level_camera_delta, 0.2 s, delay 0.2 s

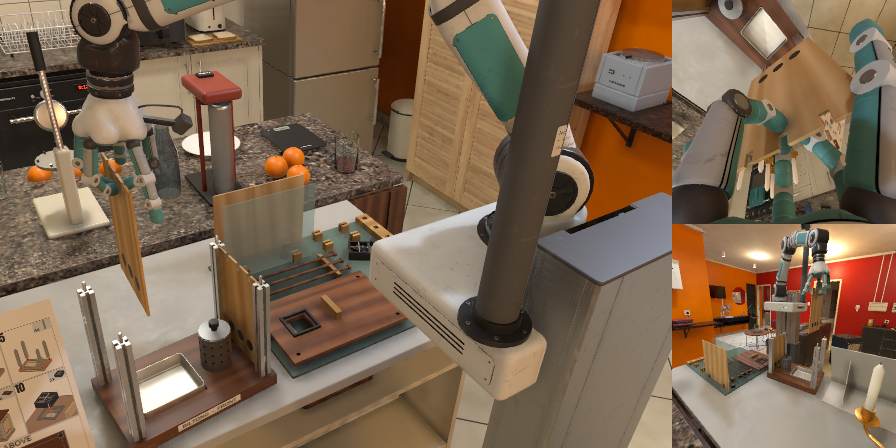R -302 449 792, -7 100 -4, -85 -9 -53, 2, tips 0 -9 133, 89 -29 145, 6 7 134, -6 7 134, -100 -32 140. Base. Camera 935, 2 53 85, 100 -5 0

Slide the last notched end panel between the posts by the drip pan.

R443526493499487501499t500515487i500500500m490484484r511486483l500500500
